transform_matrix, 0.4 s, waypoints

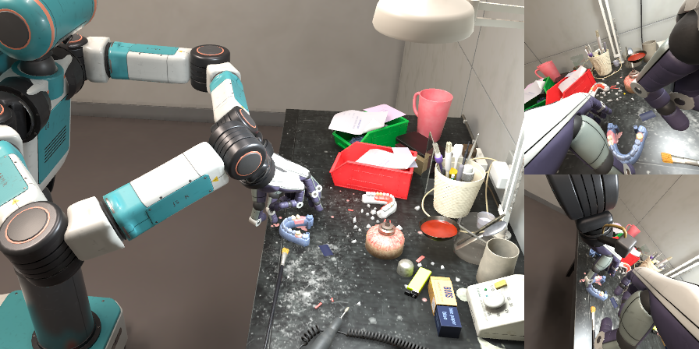R 624 -212 112, 0 0 -100, 59 80 0, 23, tips 17 19 106, 16 77 105, 6 36 87, -9 31 78, -18 32 70. L 664 -109 47, 16 -30 -94, -88 -48 0, 90, tips 15 4 122, 21 -99 121, 4 -102 123, -12 -97 119, -28 -96 101. Camera 692 -1035 735, -9 84 -54, 99 11 0
right matrix: -0.805 0.594 0.002 0.624 0.594 0.805 0.001 -0.212 -0.001 0.002 -1.000 0.112; gripper: 0.023; thumb: 0.017 0.019 0.106; index: 0.016 0.077 0.105; middle: 0.006 0.036 0.087; ring: -0.009 0.031 0.078; little: -0.018 0.032 0.070
left matrix: 0.446 -0.880 0.162 0.664 -0.828 -0.475 -0.298 -0.109 0.339 -0.002 -0.941 0.047; gripper: 0.090; thumb: 0.015 0.004 0.122; index: 0.021 -0.099 0.121; middle: 0.004 -0.102 0.123; ring: -0.012 -0.097 0.119; little: -0.028 -0.096 0.101

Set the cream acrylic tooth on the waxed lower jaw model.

right matrix: -0.802 0.597 -0.002 0.620 0.597 0.802 0.001 -0.216 0.002 -0.001 -1.000 0.115; gripper: 0.022; index: 0.017 0.077 0.105; middle: 0.006 0.036 0.086; ring: -0.009 0.031 0.075; little: -0.018 0.033 0.070
left matrix: 0.331 -0.936 0.122 0.639 -0.881 -0.352 -0.316 -0.078 0.339 -0.003 -0.941 0.103; thumb: 0.015 0.005 0.122; index: 0.021 -0.099 0.120; middle: 0.004 -0.100 0.123; ring: -0.012 -0.100 0.119; little: -0.028 -0.097 0.101
